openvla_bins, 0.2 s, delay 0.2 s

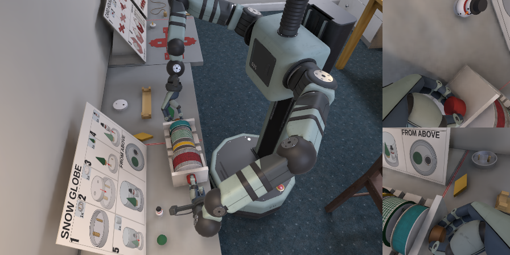R -56 -28 1023, 50 86 8, -84 46 29, 23, tips 13 21 104, 19 56 106, 3 56 105, -11 50 102. L 4 176 862, -19 -77 61, -8 -61 -79, 21, tips 13 -21 104, 20 -55 105, 5 -53 105, -8 -34 49. Base. Camera 839, 0 -63 -77

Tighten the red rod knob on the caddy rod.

127 128 128 137 162 101 24 128 128 128 128 129 128 128 128 128 128 128 128 128 128 128 123 110 141 19 128 128 128 128 128 128 128 128 128 128 127 127 128 128 128
